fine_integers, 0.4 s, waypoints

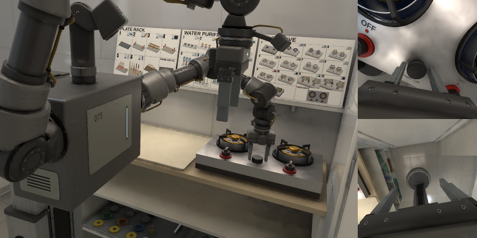R 450 -76 479, 0 0 -100, 0 -100 0, 110. L 495 572 104, 0 0 -100, 97 23 0, 57. Base. Camera 542 -656 631, -31 90 -30, 94 33 5
45009,-7615,47900,31412,6,8,11000,49504,57164,10412,19432,24647,44,5745,0,0,0

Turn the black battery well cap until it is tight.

45021,-7636,47890,31415,7,8,11000,49519,57168,10397,19401,24675,42,3645,5,-5,1
